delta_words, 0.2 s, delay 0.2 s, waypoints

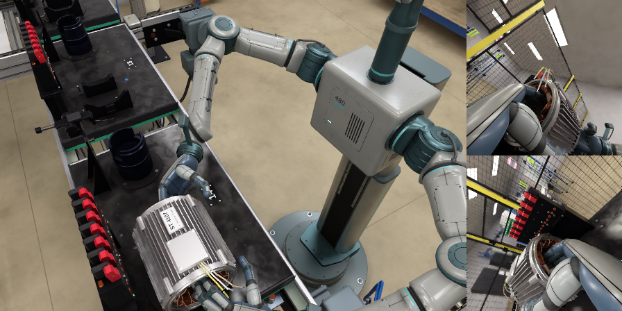R -102 640 391, 45 -9 -89, -82 35 -45, 86, tips 15 -3 122, 21 98 121, 4 98 123, -12 99 120, -28 98 100. L -25 681 268, -45 -10 89, 78 45 44, 93, tips 15 8 122, 24 -104 118, 4 -103 123, -13 -104 120, -28 -100 99. Camera 844, 0 77 64, 100 0 0

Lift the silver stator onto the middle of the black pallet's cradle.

R left 11 up 2 away 18 tipaway 0 open 1t500500500i500500500m500501500r500500500l500499501 L right 15 near 20 tipaway 0t499501500i498505502m501501500r500500500l500501500
